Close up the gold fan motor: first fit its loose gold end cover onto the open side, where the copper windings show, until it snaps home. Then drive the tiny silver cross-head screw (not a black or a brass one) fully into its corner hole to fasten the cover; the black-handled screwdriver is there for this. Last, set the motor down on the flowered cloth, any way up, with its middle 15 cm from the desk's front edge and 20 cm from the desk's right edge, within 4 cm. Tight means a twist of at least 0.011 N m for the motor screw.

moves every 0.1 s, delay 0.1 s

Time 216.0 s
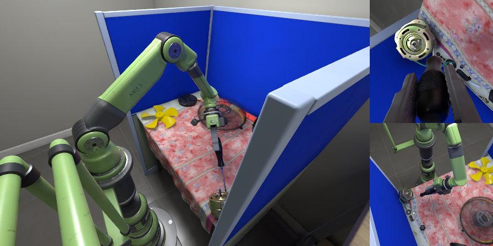C540 R533625349512568428508572569031

R502497498490461540500
R502498499490460541500
R502498500490461541500
R503499500489460541500
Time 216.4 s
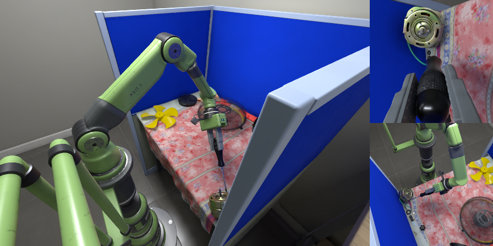C540 R534624348515565426437564544031

R503499499490461540500
R503499500490461540500
R503499500490461540500
R503500501490460541500
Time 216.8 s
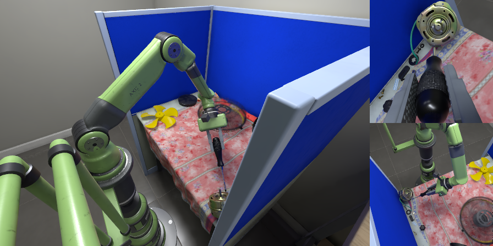C540 R535623348519564426402521493031

R502501501490461541500
R502501502490461541500
R502501502490460541500
R502501502490460540500
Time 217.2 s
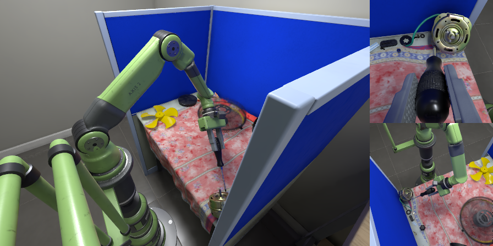C540 R536624349523566428424466445031

R501501502490461540500
R500502502489461541500
R500502502490461541500
R499502502490461541500
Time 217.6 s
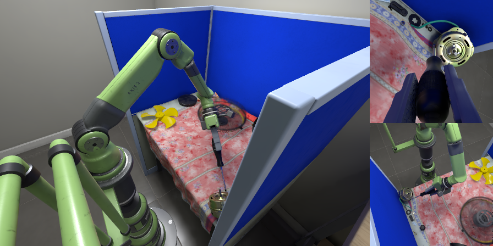C540 R536624350524568431489431428031

R499502502491463538500
R499501501494475525500
hold
R500500500499498503500
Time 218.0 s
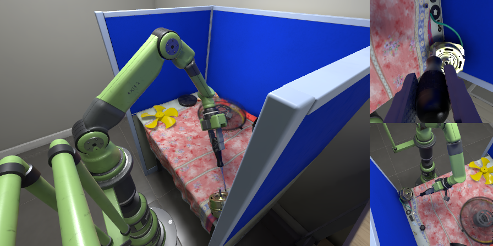C540 R536625350522571433553434447031

hold
hold
hold
R502502497
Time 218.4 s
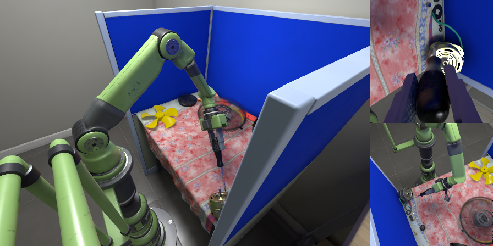C540 R536625350521571433555435448031

R503505495500501500500
R503507493
R502506494
R501504495
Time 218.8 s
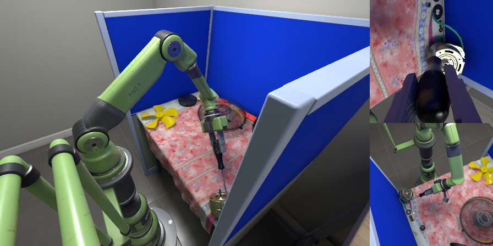C540 R537627348520571433555435448031

R501503497500500499500
R501502498500502498500
R501502498501506494500
R501500498504516483500
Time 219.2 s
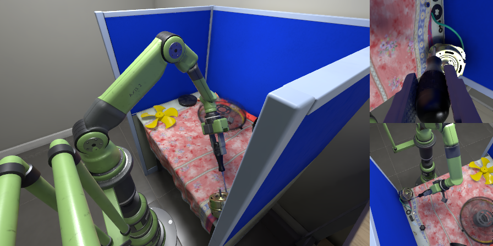C540 R537628347520571433553434446031

R501499498506526472500
R501498498508534464500
R500498497509538461500
R500498497510540459500
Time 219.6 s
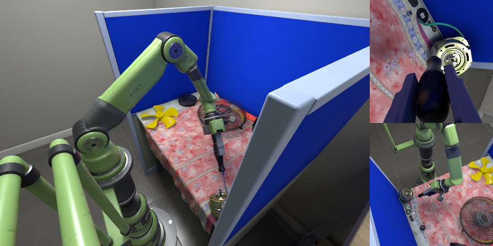C540 R538628346523569431503429430031

R499498497510540459500
R499499498510540458500
R498499498510540458500
R498499498510540459500
